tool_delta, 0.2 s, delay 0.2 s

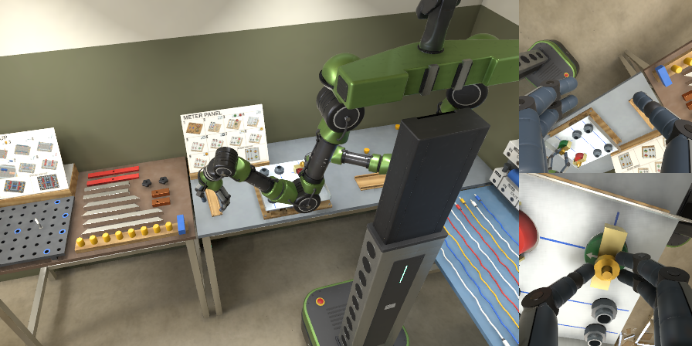R 225 1309 1353, 0 100 -1, 54 0 -84, 23, tips 0 -20 145, 12 20 146, -12 20 146. L -185 1044 970, 0 100 0, -89 0 46, 64, tips 0 41 145, 12 -40 146, -12 -40 146. Base. Camera 1423, -1 68 73, 100 2 0

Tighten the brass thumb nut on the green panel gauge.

R501500500501500614481t500519492i500485495m500486495 L500500500500500500501t500500500i500500500m500500500 B500500500
